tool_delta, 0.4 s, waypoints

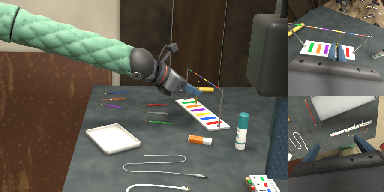R 101 138 173, 0 100 0, -7 0 -100, 110. L 166 372 1035, 84 47 27, 28 5 -96, 7. Camera 457, 1 35 94, 100 -2 0

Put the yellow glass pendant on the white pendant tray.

R500500500500500500500 L475525426483466539498
